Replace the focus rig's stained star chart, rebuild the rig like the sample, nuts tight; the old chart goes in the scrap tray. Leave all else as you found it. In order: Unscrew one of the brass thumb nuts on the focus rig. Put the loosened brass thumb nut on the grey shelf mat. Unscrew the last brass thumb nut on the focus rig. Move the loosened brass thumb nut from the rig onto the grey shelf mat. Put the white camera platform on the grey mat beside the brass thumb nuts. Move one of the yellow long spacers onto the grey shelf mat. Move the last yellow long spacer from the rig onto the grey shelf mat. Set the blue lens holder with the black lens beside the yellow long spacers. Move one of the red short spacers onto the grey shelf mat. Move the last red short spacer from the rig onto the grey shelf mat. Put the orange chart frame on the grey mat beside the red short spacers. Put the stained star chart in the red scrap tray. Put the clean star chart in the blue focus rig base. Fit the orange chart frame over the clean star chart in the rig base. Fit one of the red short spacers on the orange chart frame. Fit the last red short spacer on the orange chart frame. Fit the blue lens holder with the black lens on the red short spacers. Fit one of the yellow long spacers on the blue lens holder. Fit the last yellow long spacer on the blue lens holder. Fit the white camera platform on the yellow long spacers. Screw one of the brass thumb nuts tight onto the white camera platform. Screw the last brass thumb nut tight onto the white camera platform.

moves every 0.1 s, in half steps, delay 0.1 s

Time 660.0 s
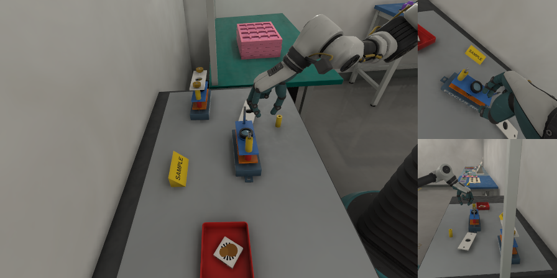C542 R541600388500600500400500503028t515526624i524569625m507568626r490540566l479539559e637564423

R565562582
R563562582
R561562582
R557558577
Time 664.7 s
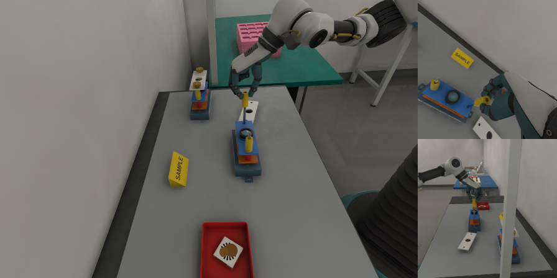C542 R524588396501600500400501503012t515532624i524559625m507560625r490543556l478542551e623555422

hold
hold
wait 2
R504494500
hold
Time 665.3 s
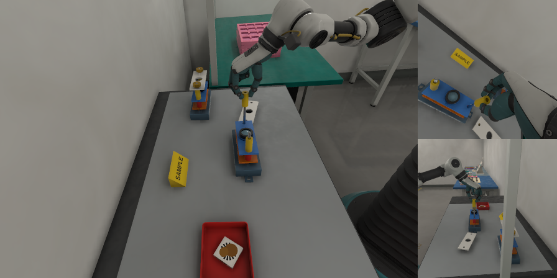C542 R524588396501600500400501503012t515532624i524559625m506559625r490543556l478542551e623555422

hold
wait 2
R502500500
R502502500
R502506500
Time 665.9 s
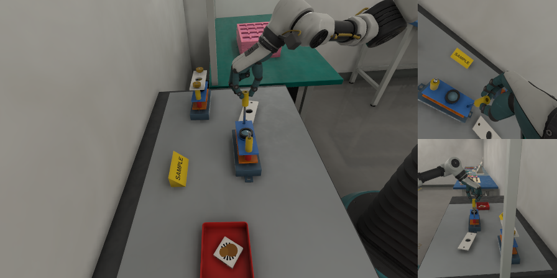C542 R524588396501600500400501503012t515532624i524559625m506559625r490543556l478542551e623555422

R502506500
R502508500
R502506498
R502504498
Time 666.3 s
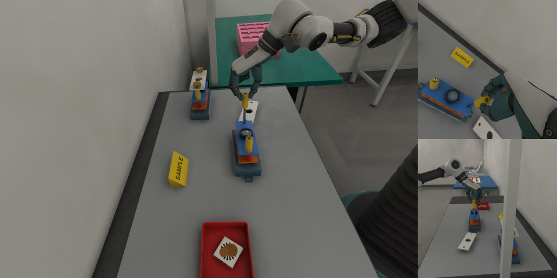C542 R524590397501600500400501503012t515532624i524559625m506559625r490543556l478542551e624556422

hold
hold
hold
R504512496
R504530496
